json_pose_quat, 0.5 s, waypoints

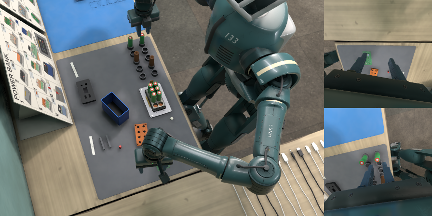R 294 -256 98, 0 1 -100, -100 -1 0, 26. L 457 296 138, 0 0 -100, 98 -22 0, 62. Base. Camera 662 723 1432, -21 -42 -88, -93 35 6
{"right": {"position": [0.294, -0.256, 0.098], "rotation": [0.001, -0.711, 0.703, 0.005], "gripper": 0.026}, "left": {"position": [0.457, 0.296, 0.138], "rotation": [0.003, -0.781, -0.624, 0.000], "gripper": 0.062}, "base": [0.000, 0.000, 0.000]}

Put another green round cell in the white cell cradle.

{"right": {"position": [0.294, -0.261, 0.097], "rotation": [-0.005, -0.707, 0.707, 0.000]}, "left": {"position": [0.457, 0.296, 0.137]}}
